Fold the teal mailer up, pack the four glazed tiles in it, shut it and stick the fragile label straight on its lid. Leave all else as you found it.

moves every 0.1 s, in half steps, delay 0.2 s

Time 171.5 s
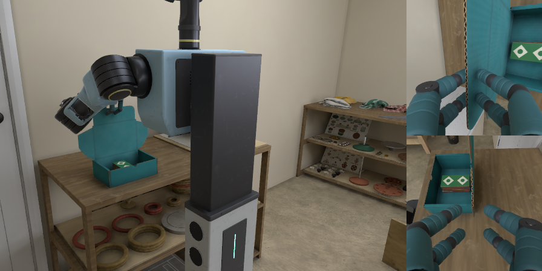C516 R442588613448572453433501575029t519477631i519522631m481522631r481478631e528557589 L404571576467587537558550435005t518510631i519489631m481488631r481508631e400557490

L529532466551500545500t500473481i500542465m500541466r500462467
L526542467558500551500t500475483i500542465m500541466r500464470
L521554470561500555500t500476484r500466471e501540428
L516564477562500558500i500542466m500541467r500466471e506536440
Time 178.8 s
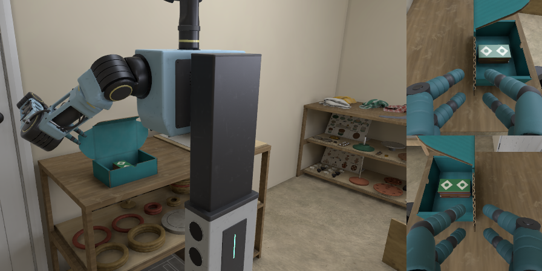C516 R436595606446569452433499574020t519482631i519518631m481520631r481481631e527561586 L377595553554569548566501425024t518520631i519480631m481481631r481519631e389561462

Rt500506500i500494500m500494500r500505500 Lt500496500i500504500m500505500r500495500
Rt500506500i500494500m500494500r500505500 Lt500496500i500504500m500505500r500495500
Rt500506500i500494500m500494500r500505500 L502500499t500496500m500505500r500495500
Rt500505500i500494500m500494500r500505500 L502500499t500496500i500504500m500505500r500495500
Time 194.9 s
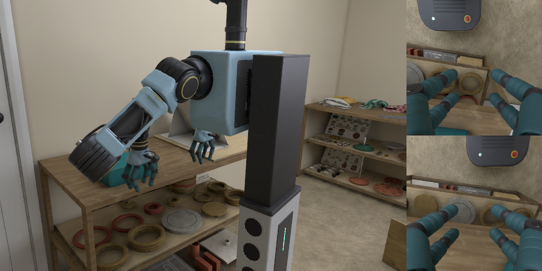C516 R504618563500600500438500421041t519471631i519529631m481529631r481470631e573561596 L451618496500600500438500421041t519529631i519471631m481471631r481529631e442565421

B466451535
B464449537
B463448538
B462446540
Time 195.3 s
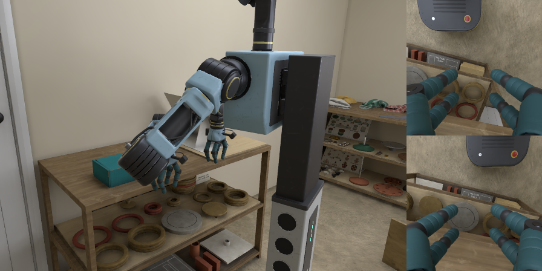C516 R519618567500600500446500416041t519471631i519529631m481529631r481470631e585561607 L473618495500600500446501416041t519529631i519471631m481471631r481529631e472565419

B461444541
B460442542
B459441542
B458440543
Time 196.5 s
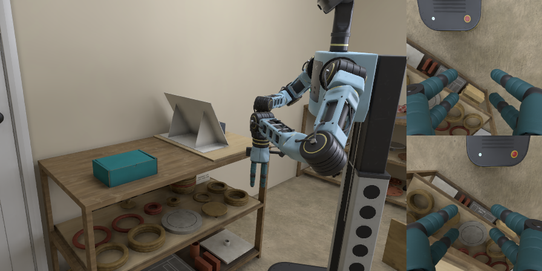C516 R573618595500600500482500402041t519471631i519529631m481529631r481470631e619561656 L557618511500600500482500402041t519529631i519471631m481471631r481529631e584565439

B457437545
B457438545
B458439544
B458439544
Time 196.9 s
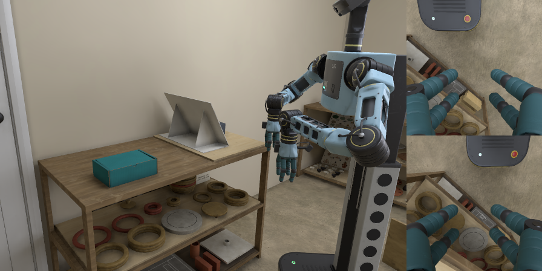C516 R589618609500600500496500400041t519471631i519529631m481529631r481470631e626561676 L585618524500600500496500400041t519529631i519471631m481471631r481529631e621565457

B459440543
B459442542
B460443541
B462445540
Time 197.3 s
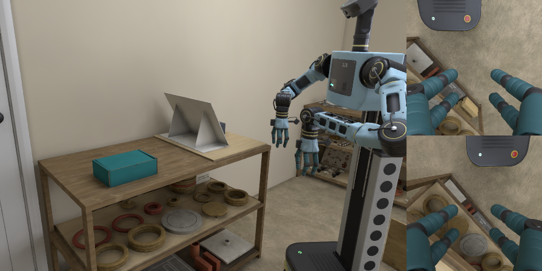C516 R602618625500600500509500400041t519471631i519529631m481529631r481470631e630561696 L609618540500600500509500400041t519529631i519471631m481471631r481529631e654565478

B463447539
B464449537
B465450536
B467452534
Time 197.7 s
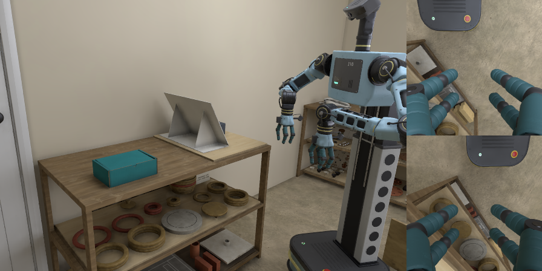C516 R612618641500600500521500402041t519471631i519529631m481529631r481470631e631561715 L629618557500600500521500402041t519529631i519471631m481471631r481529631e682565501

B468455533
B470458531
B471460529
B473462527
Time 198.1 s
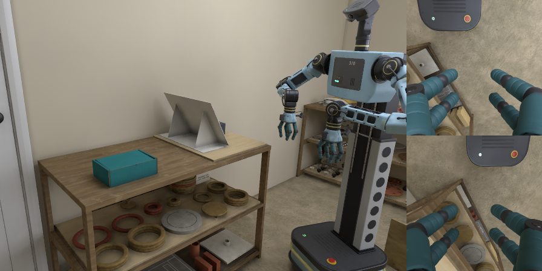C516 R619618656500600500531500405041t519471631i519529631m481529631r481470631e631561731 L645618575500600500531500405041t519529631i519471631m481471631r481529631e703565524

B475465526
B477468524
B479471521
B481474519
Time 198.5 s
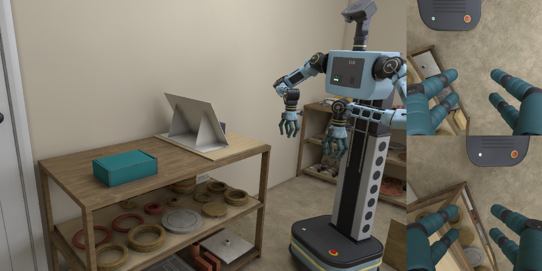C516 R624618668500600500539500408041t519471631i519529631m481529631r481470631e629561744 L656618589500600500539500408041t519529631i519471631m481471631r481529631e718565544

B484477517
B486480515
B488483512
B490486510
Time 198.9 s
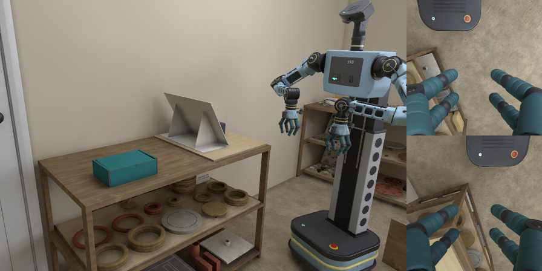C516 R626618676500600500543500410041t519471631i519529631m481529631r481470631e627561753 L663618599500600500543500410041t519529631i519471631m481471631r481529631e728565558

B492490508
B494493505
R502498499 B497496503
B500496501
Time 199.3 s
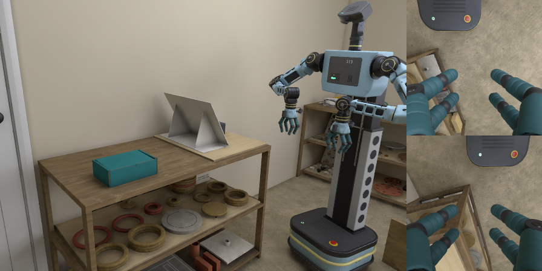C516 R627618681500600500547500411041t519471631i519529631m481529631r481470631e626561758 L667618606500600500547500411041t519529631i519471631m481471631r481529631e733565566

B504489500
B508477500
L497498505498500500500 B512464500
B515453500
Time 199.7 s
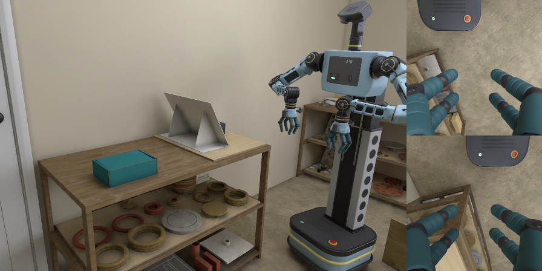C516 R627617683500600500547500412041t519471631i519529631m481529631r481470631e624561760 L667618608500600501547501412041t519529631i519471631m481471631r481529631e732565569

B518445500
B520441501
B520441501
B519444500
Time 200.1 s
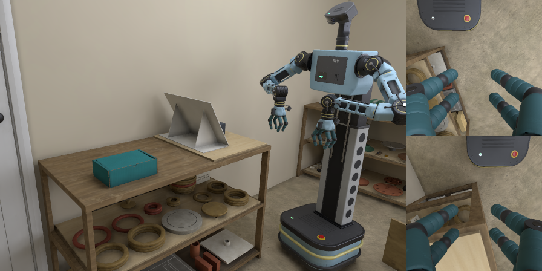C516 R612618697500600500547500412041t519471631i519529631m481529631r481470631e610561774 L652618622500600500547500412041t519529631i519471631m481471631r481529631e717565583

B517449500
B514457500
B510468500
B506482500
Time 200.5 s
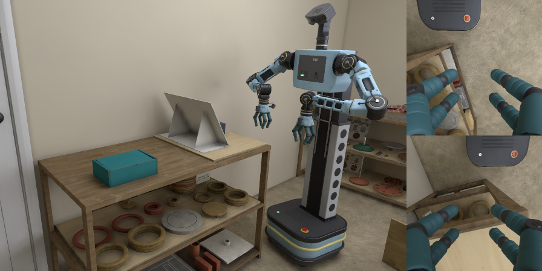C516 R593618715500600500547499412041t519471631i519529631m481529631r481470631e591561791 L633618639500600500547500412041t519529631i519471631m481471631r481529631e699565600

hold
hold
hold
hold
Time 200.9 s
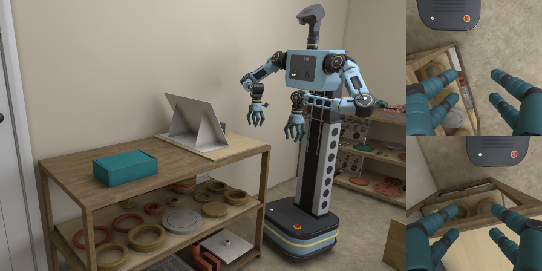C516 R586618722501600499547499412041t519471631i519529631m481529631r481470631e584561797 L626618646500600500547499412041t519529631i519471631m481471631r481529631e693565607

hold
hold
hold
hold
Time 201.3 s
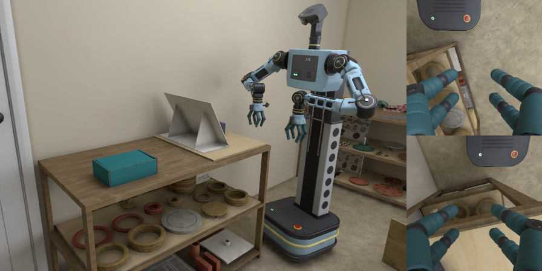C516 R587618721500600500547500412041t519471631i519529631m481529631r481470631e584561797 L627618645500600500547500412041t519529631i519471631m481471631r481529631e693565607

R507494481492520492500t500504500i500497500m500496500r500504500 Lt500497500i500503500m500504500r500496500
R507490463484544482500t500506500i500495500m500495500r500505500 Lt500489500i500512500m500512500r500488500
R506482442475570467500m500495500r500505500 Lt500489500m500512500r500488500
R502476433471588458500t500505500i500495500m500495500r500505500 Lt500489500i500512500m500512500r500487500
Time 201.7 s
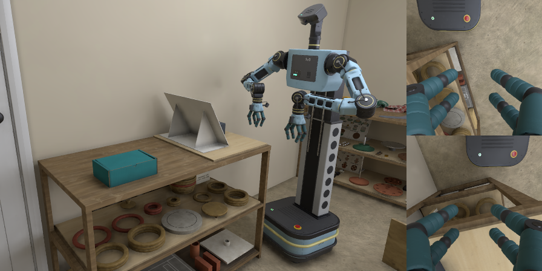C516 R587618721500600500547499412041t519472631i519529631m481529631r481470631e584561797 L627618645500600500547500412041t519529631i519471631m481471631r481529631e693565607

R496470431470596452500i500495500m500495500r500505500 Li500506500m500506499r500494499
R488468440474600446500t500501500i500498500m500499500r500502500 Lt500492497i500512496m500513495r500487495
R477466449475600443500t500506498i500493498m500493498r500507498 Lt500496500i500504500m500505500r500495500
R466466459477600441500t500501500i500498500m500498500r500502500 Lt500497501i500503501
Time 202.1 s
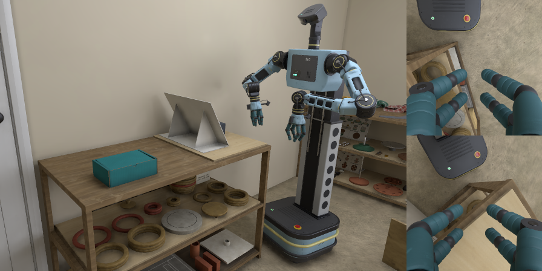C516 R588614709518596479497479402028t519479631i519523631m481523631r481477631e587564796 L627618645500600500547500412015t519516631i519484631m481484631r481515631e693565607

R455468473478600437500m500499500 Li500500502m500500502
R448472486480598436500 Lt500492496i500514494m500513494r500487494
R438474500481596434500t500499500 Lt500499500i500501500m500501500r500499500
R431478513481596432500 Lm500498501r500502501
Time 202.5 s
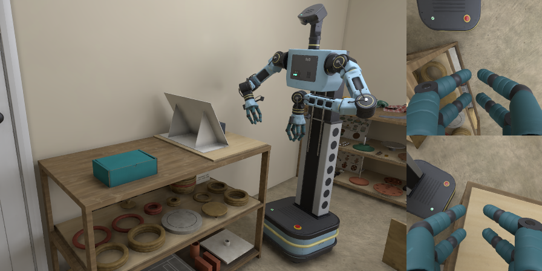C516 R583608700529583452436480426022t519481631i519519630m481519631r481480631e591566799 L627618645500600500547500412006t519511631i519489631m481489631r481510631e693565607

R424484527482594430500
R420490541482592428500
R415494556480592427500
R413500572480592427500
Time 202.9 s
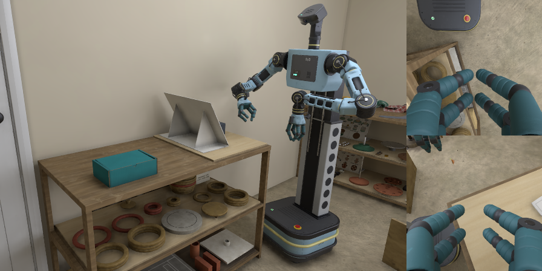C516 R571603701525565428404509475024t519480631i519520631m481520631r481480631e597565806 L627618645500600500547500412003t519510631i519491630m481490631r481509631e693565607

R411506588478592427500
R412512603476590429500e572504527
R413518617473590430500
R416522630471588431500
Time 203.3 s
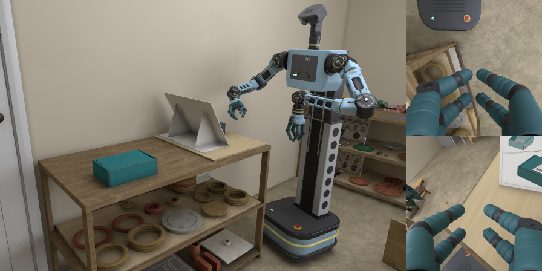C516 R555602711505548412417550523024t519480631i519520631m481520631r481480631e606564813 L627618645500600500547500412004t519510631i519490631m481490631r481510631e693565607

R420526637471586433500
R423528642470584437500
R421532642468580443500
R419534633468576451500
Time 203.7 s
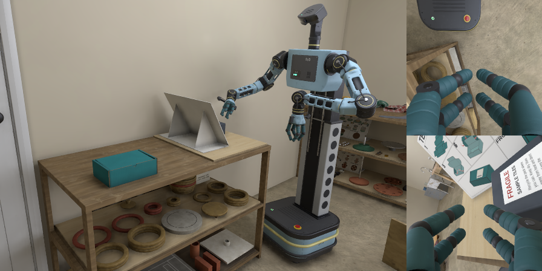C516 R540605733476537410464583543024t519480631i519520631m481520631r481480631e619565816 L627618645500600500547500412004t519510631i519490631m481490631r481510631e693565607

R421532600478560464500
R426528563487544476500
R448516529495524488500
hold
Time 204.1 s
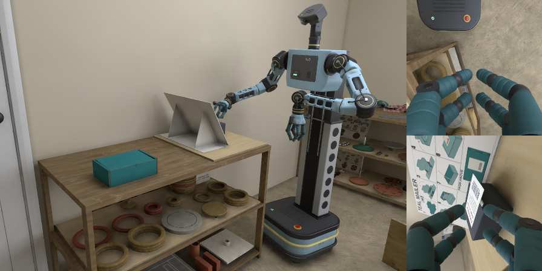C516 R525611755449533421509594533024t519480631i519520631m481520631r481480631e624567814 L627618645500600500547500412004t519510631i519490631m481490631r481510631e693565607

hold
R502498500502502500500
hold
hold
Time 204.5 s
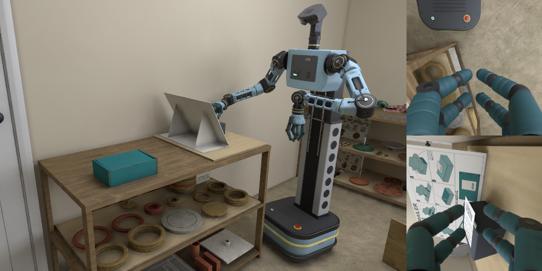C516 R518613759443534425518594529024t519480631i519520631m481520631r481480631e621568813 L627618645500600500547500412004t519510631i519490631m481490631r481510631e693565607

hold
hold
R502498499
R505498497 L502498499
hold
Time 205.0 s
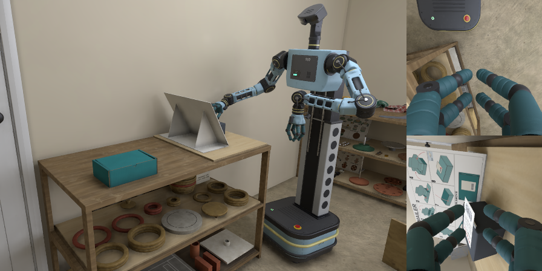C516 R518613759442534426518594529024t519480631i519520631m481520631r481480631e621568813 L627618645500600500547500412004t519510631i519490631m481490631r481510631e693565607

hold
hold
hold
R494506490490500508500
R484516480477500517500
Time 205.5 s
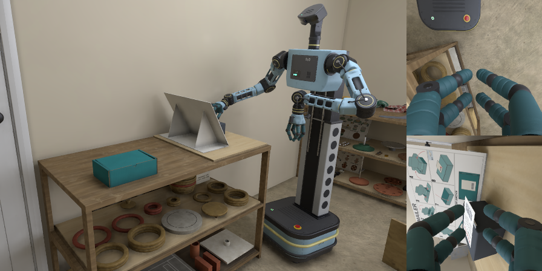C516 R518613759442534426518594529024t519480631i519520631m481520631r481480631e621568813 L627617645500600500547500412004t519510631i519490631m481490631r481510631e693565606

R473526465463500528500
R468532453455502533500
R465526440463502526500
R463516438480502516500
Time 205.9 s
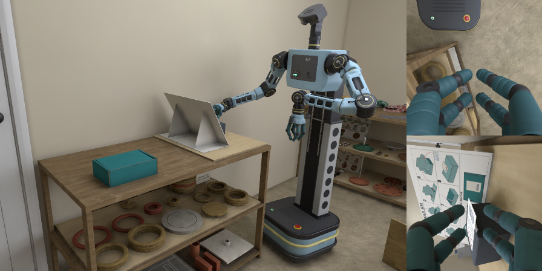C516 R516615756440521423510598519024t519480631i519520631m481520631r481480631e620576804 L627617645500600500547500412004t519510631i519490631m481490631r481510631e693565606

R469506449
R477502468
R487500485
hold
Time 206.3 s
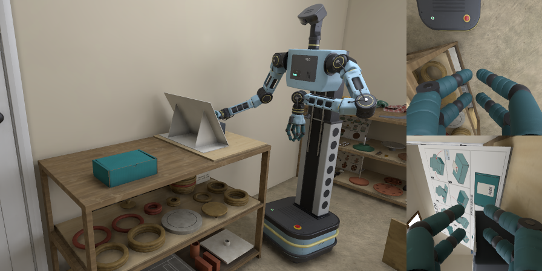C516 R510619747438501421498600503024t519480631i519520631m481520631r481480631e611583788 L627618645500600500547500412004t519510631i519490631m481490631r481510631e693565606

R500498498500500500500
hold
hold
Rt500505500i500496500m500496500r500505500
hold
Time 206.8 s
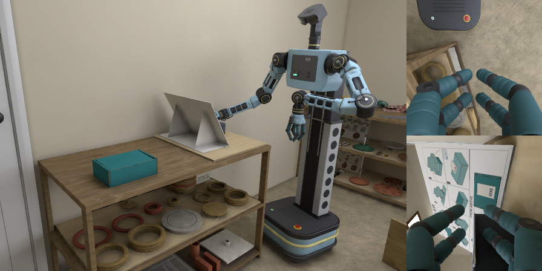C516 R507619744438501421498600503024t519480631i519520631m481520631r481480631e610583786 L627617645500600500547500412004t519510631i519490631m481490631r481510631e693565606

Rt500505500i500496500m500496500r500505500
Rt500505500i500496500m500496500r500505500
Rt500505500i500496500m500496500r500505500
Rt500505500i500496500m500496500r500505500
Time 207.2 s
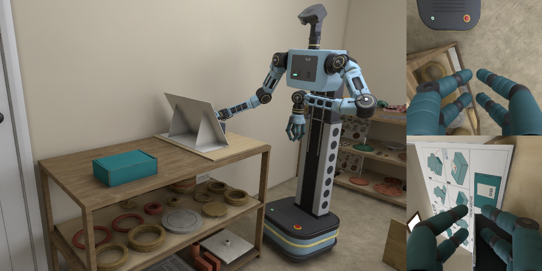C516 R507619744438501421498600503016t519485631i519517631m481517631r481484631e610583786 L627617645500600500547500412004t519510631i519490631m481490631r481510631e693565606

Rt500505500i500496500m500496500r500505500
Rt500505500i500496500m500496500r500505500
Rt500505500i500496500m500496500r500505500
Rt500504500i500496500m500496500r500505500
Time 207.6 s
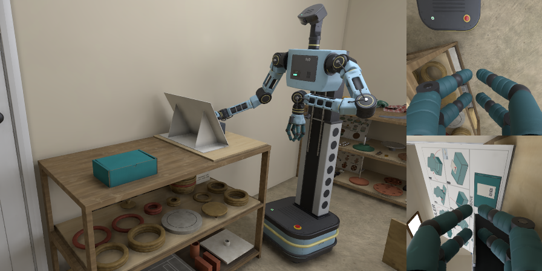C516 R507619744438501421498600503006t519491631i519512631m481512631r481489631e610583787 L627617645500600500547500412004t519510631i519490631m481490631r481510631e693565606

Ri500496500m500496500r500501500
R502496500i500495500m500496500
R502492500t500502499i500499499m500499499r500504498
R502480499503500503500t500504498i500495498m500496498r500508497e508496516
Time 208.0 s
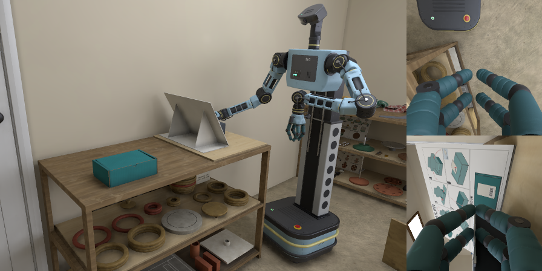C516 R508619744438501421498600503000t519495632i519509631m481508631r481492632e610583787 L627617645500600500547500412004t519510631i519490631m481490631r481510631e693565606

R505468497507500506500
R505456497510500509500t500504498
R505444495513500513500i500495498
R507430496518500519500
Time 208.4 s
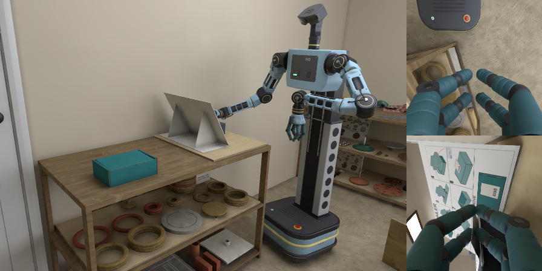C516 R508615744438502422496600505000t519496631i519508631m481508631r481494631e611583789 L627617645500600500547500412004t519510631i519490631m481490631r481510631e693565606

R507416496522500522500
R507400497527500525500
R508394492528498527500
R526424467525488526500i500496498
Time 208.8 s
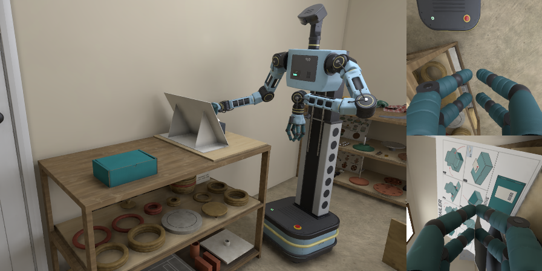C516 R508603743438504422486598517000t519496631i519508631m481508631r481495631e616581795 L627618645500600500547500412004t519510631i519490631m481490631r481510631e693565606

R546466437520476521500t500503499e501486521
R568500413516466518500e501496506
R583510400515460516500
R594512397514458518500
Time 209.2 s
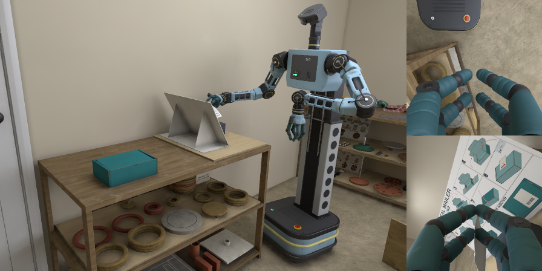C516 R513592737443508418470591529000t519496631i519509631m481508631r481495631e618577802 L627617645500600500547500412004t519510631i519490631m481490631r481510631e693565606

R602512399512458517500
R607510404512456519500
R610508407510456519500i500496498
R613506414509454521500
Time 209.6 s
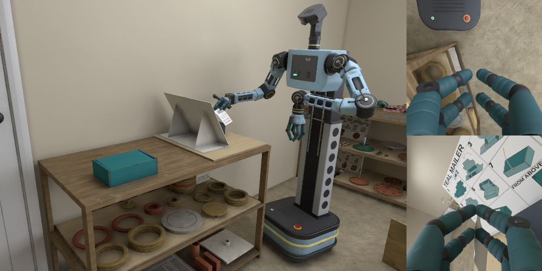C516 R529594719463511408455585528000t519496631i519509631m481508631r481495631e618577802 L627617645500600500547500412004t519510631i519490631m481490631r481510631e693565606

R618504417507454522500t500502498
R621502424505454522500
R624498429503454523500 L502500500
R628496436503454523500t500502499e494500499
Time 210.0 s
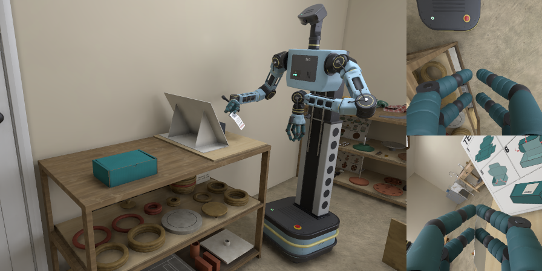C516 R549595703486513402438576518000t519496631i519509631m481508631r481495631e619578801 L627618645500600500547500412004t519510631i519490631m481490631r481510631e693565606

R631492441500454525500
R634490447498454524500
R635488452496454526500
R637486460496452528500
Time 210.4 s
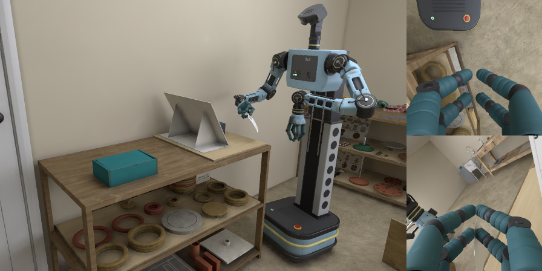C516 R572594692511514402425566501000t519495630i519508630m481508631r481495631e619578801 L627618645500600500547500412004t519510631i519490631m481490631r481510631e693565606

R633482466494454527500
R619482477493458523500
R594484483493466519500
R560490491495478511500
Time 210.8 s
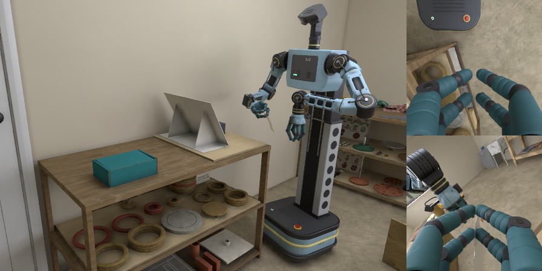C516 R595592685534515407418553479000t519495630i519508630m481508631r481495631e619579800 L627618645500600500547500412004t519510631i519490631m481490631r481510631e693565606

Ri500497498
hold
Ri500497499
hold
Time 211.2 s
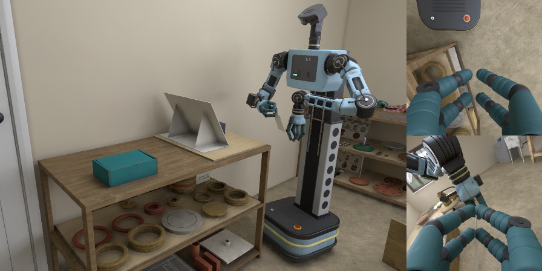C516 R605590683544515411418547468000t519495630i519508630m481508631r481495631e618580799 L627618645500600500547500412004t519510631i519490631m481490631r481510631e693565606

hold
hold
R501500502
hold
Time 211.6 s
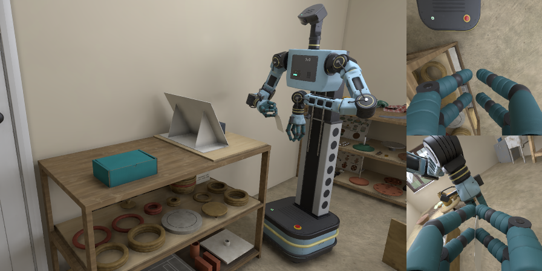C516 R605590683544515412418547467000t519495630i519509630m481508631r481495631e618580799 L627618645500600500547500412004t519510631i519490631m481490631r481510631e693565606

hold
R501500502
B500501500
B499503500
B498505500
B498506500
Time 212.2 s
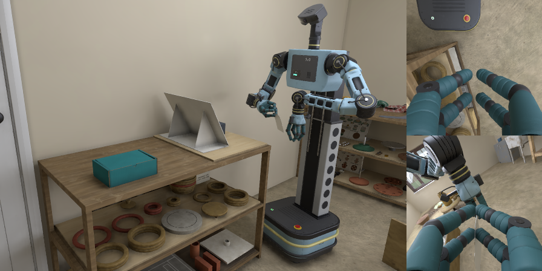C516 R605591683544515412418547467000t519495630i519509630m481508631r481495631e618580799 L627618645500600500547500412004t519510631i519490631m481490631r481510631e693565606

B498507500
B498508500
B498508500
B497509500
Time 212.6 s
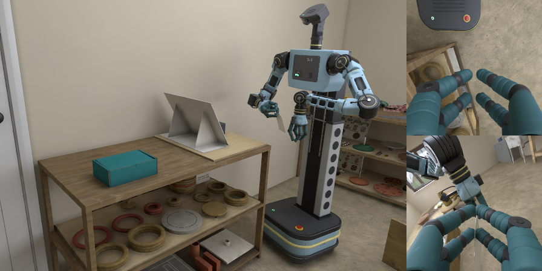C516 R607591681544515412418547467000t519495630i519509630m481508631r481495631e620580797 L629618643500600500547500412004t519510631i519490631m481490631r481510631e695565605

B497510499
B497510499
B497510500
B497510500
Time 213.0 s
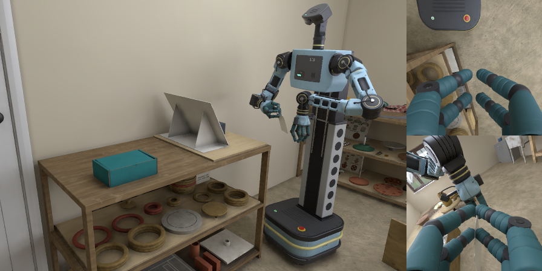C516 R610590678544515411418547467000t519495630i519509630m481508631r481495631e623580794 L632618640500600500547500412004t519510631i519490631m481490631r481510631e697565602

B497509500
B498508500
B498508500
R500500502 B498507500
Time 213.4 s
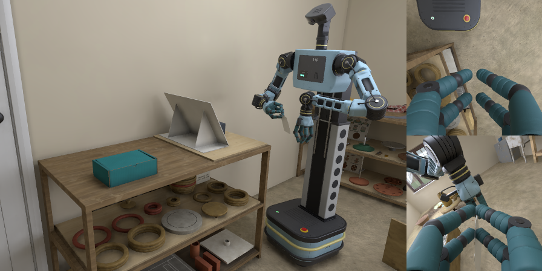C516 R613591675544515412418547467000t519495630i519509630m481508631r481495631e626580791 L635618637500600500547500412004t519510631i519490631m481490631r481510631e700565599

B498506500
B499504500
B499503500
hold
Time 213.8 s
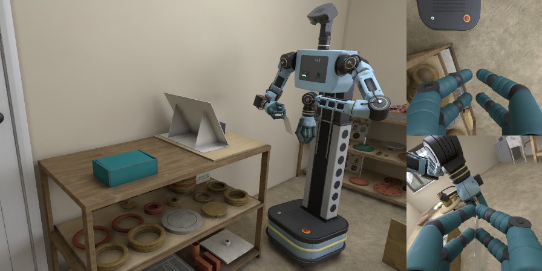C516 R615591673544515412418547467000t519495630i519509630m481508631r481495631e628580789 L637618635500600500547500412004t519510631i519490631m481490631r481510631e702565596

hold
B500501500
B499503500
B499505500
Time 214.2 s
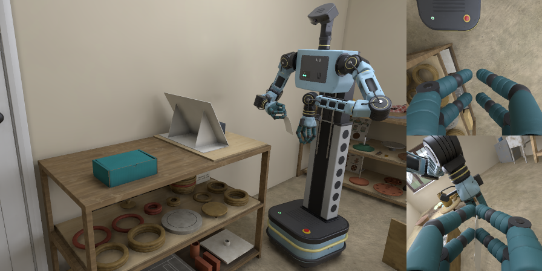C516 R615591673544515412418547467000t519495630i519509630m481508631r481495631e629580788 L637618635500600500547500412004t519510631i519490631m481490631r481510631e703565596

B498506500
B498507500
B497508500
B497509500
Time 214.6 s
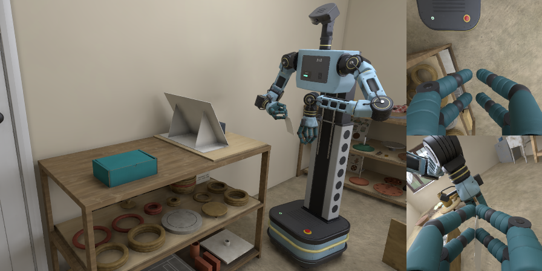C516 R617591672544515412418547467000t519495630i519509630m481508631r481495631e630580787 L639618633500600500547500412004t519510631i519490631m481490631r481510631e704565594

B497510499
B498510499
B497510500
B497510500
